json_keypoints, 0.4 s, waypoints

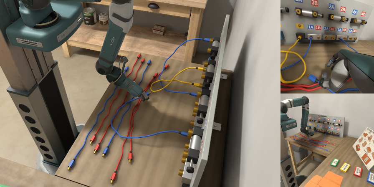R 466 42 43, 31 45 -84, 82 -57 0, 12, tips 18 28 106, 18 66 108, 7 44 75. Base. Camera 694 -741 874, -21 67 -71, 95 30 0
{"arm": {"points": [428.4, -11.2, 143.9, 452.9, 51.4, 43.2, 478.9, 33.3, 43.3], "thumb": [17.7, 28.0, 106.5], "index": [17.8, 65.8, 107.8], "middle": [6.6, 43.6, 74.7]}, "base": [0.0, 0.0, 0.000]}

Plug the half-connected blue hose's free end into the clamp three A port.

{"arm": {"points": [430.8, -7.7, 143.8, 454.7, 55.2, 43.1, 480.9, 37.3, 43.2], "thumb": [17.7, 28.1, 106.5], "index": [17.7, 65.7, 107.9], "middle": [6.6, 43.6, 74.8]}, "base": [0.1, 0.0, 0.000]}
